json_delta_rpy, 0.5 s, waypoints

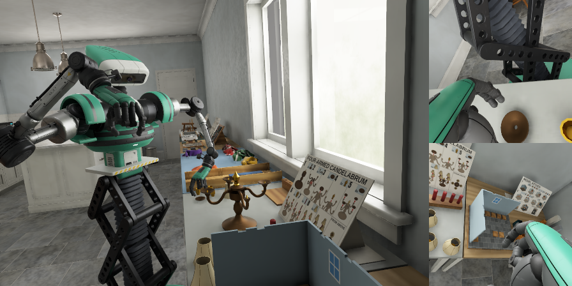R 436 -335 463, -1 0 -100, 98 18 -1, 40, tips 15 9 117, 15 85 118, 6 43 74, -10 40 66, -22 39 59. L 166 314 50, 0 0 -100, 25 97 0, 67, tips 15 -6 124, 23 -87 126, 7 -87 126, -10 -40 66, -21 -39 60. Base. Camera 1044 -833 538, -54 83 -16, 84 54 -8

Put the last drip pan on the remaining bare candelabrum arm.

{"right": {"position": {"x": 0.2, "y": -0.1, "z": 0.1}, "thumb": {"thumb_x": -0.1, "thumb_y": -0.1, "thumb_z": 0.0}, "index": {"index_x": 0.0, "index_y": -0.5, "index_z": 0.0}, "middle": {"middle_x": 0.0, "middle_y": 0.5, "middle_z": -0.3}, "ring": {"ring_x": 0.0, "ring_y": 0.2, "ring_z": -0.2}, "little": {"little_x": 0.3, "little_y": 0.0, "little_z": -0.4}}, "left": {"position": {"x": 2.1, "y": 0.1, "z": -33.5}, "rotation": {"roll": 0.1, "pitch": 0.0, "yaw": 0.0}, "thumb": {"thumb_x": 0.1, "thumb_y": 0.4, "thumb_z": 0.0}, "index": {"index_x": -0.1, "index_y": 0.1, "index_z": 0.0}, "middle": {"middle_x": 0.0, "middle_y": -0.2, "middle_z": 0.0}, "ring": {"ring_x": -0.1, "ring_y": 0.3, "ring_z": -0.7}, "little": {"little_x": 0.2, "little_y": 0.0, "little_z": 0.0}}}
